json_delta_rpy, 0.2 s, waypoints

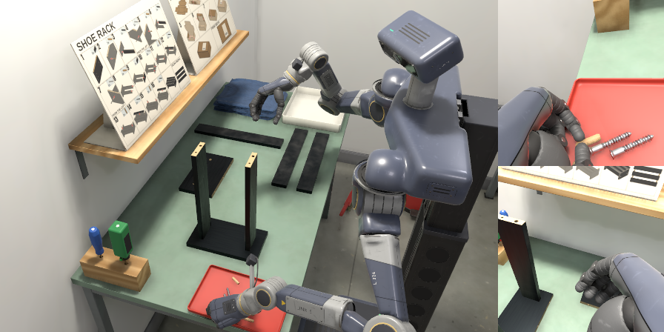R 443 -118 371, 0 50 -87, 100 -1 -1, 50, tips 15 14 125, 21 79 125, 4 79 126, -12 80 122, -28 82 109. L 424 341 1, 18 -33 -93, -87 -49 0, 0, tips 18 -36 106, 19 -54 108, 6 -44 65, -9 -40 58, -21 -40 52. Base. Camera 138 1000 1093, 24 -75 -62, -95 -31 0

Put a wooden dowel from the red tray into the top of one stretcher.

{"right": {"position": {"x": 0.4, "y": 0.3, "z": -0.1}, "thumb": {"thumb_x": 0.8, "thumb_y": 0.3, "thumb_z": 0.0}, "index": {"index_x": 0.0, "index_y": 0.2, "index_z": 0.0}, "ring": {"ring_x": -0.5, "ring_y": -0.7, "ring_z": -0.3}, "little": {"little_x": 0.0, "little_y": 0.2, "little_z": 0.0}}, "left": {"position": {"x": 7.3, "y": 3.4, "z": 0.3}, "thumb": {"thumb_x": 0.2, "thumb_y": -4.7, "thumb_z": -2.2}, "index": {"index_x": 0.3, "index_y": 4.7, "index_z": -2.0}, "middle": {"middle_x": 0.0, "middle_y": -0.1, "middle_z": -1.6}, "ring": {"ring_x": -0.1, "ring_y": -0.8, "ring_z": -1.3}, "little": {"little_x": 0.7, "little_y": 0.1, "little_z": 0.5}}}
